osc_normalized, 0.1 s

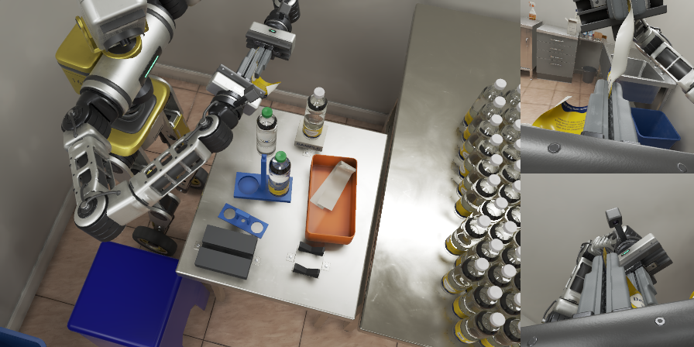R 402 -3 515, 0 100 0, 90 0 -43, 2. L 400 15 438, 0 -100 0, -100 0 0, 2. Base. Camera 678 -643 1393, -16 40 -90, 93 37 0

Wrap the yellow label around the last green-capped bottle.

[-0.005, 0.005, 0.001, -0.008, -0.125, -0.002, 1.00, 0.000, 0.000, 0.000, 0.000, 0.000, 0.000, 0.92, 0.000, 0.000, 0.000]
